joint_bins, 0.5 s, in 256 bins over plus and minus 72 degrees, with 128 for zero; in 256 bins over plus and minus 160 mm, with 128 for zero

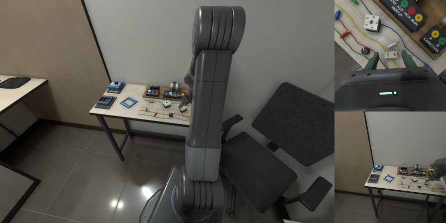R joints -22 38 92 33 34 -67, 537 212 64, 19 41 -89, 91 -42 0, 66. Torso joints 406. Camera -95 36 650, 64 30 -71, 43 -90 0

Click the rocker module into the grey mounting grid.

128 133 128 133 124 122 153 128
